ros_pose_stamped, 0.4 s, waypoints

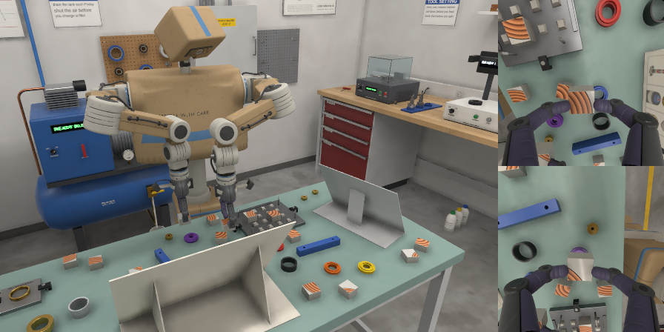R 278 -87 96, 0 0 -100, -100 -1 0, 31, tips 0 -25 131, 0 22 131. L 363 42 98, 0 0 -100, 100 0 0, 31, tips 0 25 130, 0 -22 131. Base. Camera 1291 -190 728, -86 29 -41, 32 95 -1
right_pose: {position: {x: 0.2779, y: -0.0873, z: 0.0962}, orientation: {x: 0.710, y: -0.705, z: 0.000, w: 0.002}}
right_gripper: {position: 0.0312}
right_thumb: {thumb_x: 0.0000, thumb_y: -0.0254, thumb_z: 0.1308}
right_index: {index_x: 0.0000, index_y: 0.0223, index_z: 0.1307}
left_pose: {position: {x: 0.3634, y: 0.0422, z: 0.0977}, orientation: {x: 0.706, y: 0.708, z: -0.002, w: 0.000}}
left_gripper: {position: 0.0312}
left_thumb: {thumb_x: 0.0000, thumb_y: 0.0254, thumb_z: 0.1304}
left_index: {index_x: 0.0000, index_y: -0.0224, index_z: 0.1310}
base: {forward: 0.0000, left: 0.0000, turn_left: 0.000}

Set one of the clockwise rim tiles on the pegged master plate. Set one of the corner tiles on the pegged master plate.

right_pose: {position: {x: 0.2466, y: -0.0367, z: 0.0972}, orientation: {x: 0.712, y: -0.702, z: -0.001, w: -0.001}}
right_gripper: {position: 0.0162}
right_thumb: {thumb_x: 0.0000, thumb_y: -0.0180, thumb_z: 0.1273}
right_index: {index_x: 0.0000, index_y: 0.0104, index_z: 0.1256}
left_pose: {position: {x: 0.3632, y: 0.0431, z: 0.0984}, orientation: {x: 0.704, y: 0.710, z: -0.003, w: 0.001}}
left_gripper: {position: 0.0162}
left_thumb: {thumb_x: 0.0000, thumb_y: 0.0176, thumb_z: 0.1270}
left_index: {index_x: 0.0000, index_y: -0.0115, index_z: 0.1254}
base: {forward: 0.0000, left: -0.0001, turn_left: 0.000}
